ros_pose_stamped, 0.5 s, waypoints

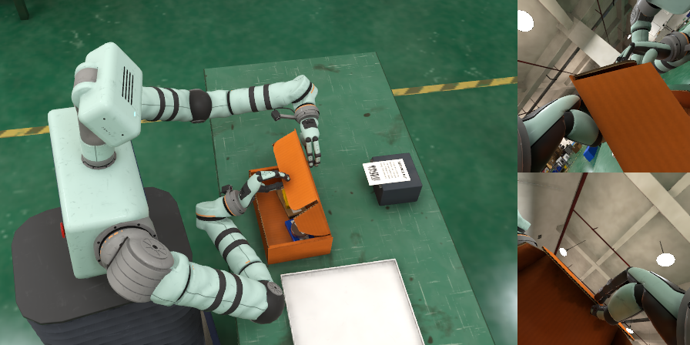R 442 -16 1000, 99 -11 -11, 11 -2 99, 9, tips 13 27 104, 18 48 106, 8 49 106. L 544 47 957, -7 -64 -77, 9 76 -64, 0, tips 12 -34 104, 18 -42 105, 3 -41 105. Base. Camera 111 -832 2140, 19 59 -78, 95 -32 0
right_pose: {position: {x: 0.4425, y: -0.0156, z: 0.9998}, orientation: {x: 0.558, y: 0.496, z: 0.443, w: 0.496}}
right_gripper: {position: 0.0085}
right_thumb: {thumb_x: 0.0133, thumb_y: 0.0273, thumb_z: 0.1042}
right_index: {index_x: 0.0179, index_y: 0.0476, index_z: 0.1063}
right_middle: {middle_x: 0.0085, middle_y: 0.0492, middle_z: 0.1064}
left_pose: {position: {x: 0.5444, y: 0.0468, z: 0.9573}, orientation: {x: -0.056, y: -0.938, z: 0.340, w: 0.019}}
left_gripper: {position: 0.0000}
left_thumb: {thumb_x: 0.0123, thumb_y: -0.0344, thumb_z: 0.1040}
left_index: {index_x: 0.0177, index_y: -0.0422, index_z: 0.1053}
left_middle: {middle_x: 0.0032, middle_y: -0.0406, middle_z: 0.1049}
base: {forward: 0.0000, left: 0.0000, turn_left: 0.000}

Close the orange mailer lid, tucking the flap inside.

right_pose: {position: {x: 0.4236, y: -0.0123, z: 0.9707}, orientation: {x: 0.583, y: 0.522, z: 0.413, w: 0.466}}
right_gripper: {position: 0.0366}
right_thumb: {thumb_x: 0.0131, thumb_y: 0.0176, thumb_z: 0.1040}
right_index: {index_x: 0.0171, index_y: 0.0672, index_z: 0.1021}
right_middle: {middle_x: 0.0016, middle_y: 0.0657, middle_z: 0.1037}
left_pose: {position: {x: 0.5294, y: 0.0489, z: 0.9526}, orientation: {x: -0.056, y: -0.938, z: 0.341, w: 0.020}}
left_gripper: {position: 0.0003}
left_thumb: {thumb_x: 0.0125, thumb_y: -0.0376, thumb_z: 0.1029}
left_index: {index_x: 0.0173, index_y: -0.0392, index_z: 0.1042}
left_middle: {middle_x: 0.0033, middle_y: -0.0397, middle_z: 0.1047}
base: {forward: 0.0000, left: -0.0001, turn_left: 0.000}
